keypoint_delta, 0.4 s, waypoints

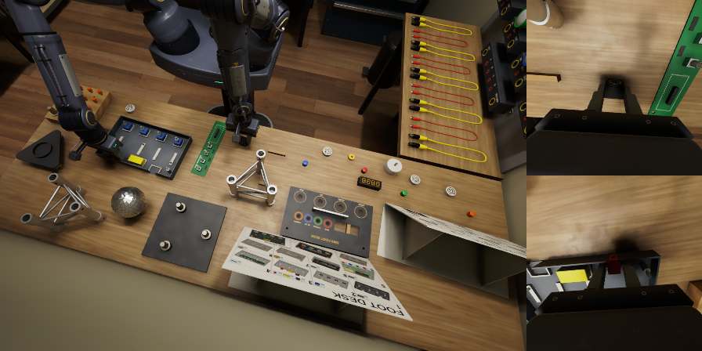R -514 831 435, 0 100 0, -95 0 32, 31. L -49 836 515, 0 100 0, -96 0 26, 33. Base. Camera 858, 3 92 40, 100 -3 0

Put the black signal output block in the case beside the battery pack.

R510439520502500508498500491 L452450481530500491467500508 B500500500
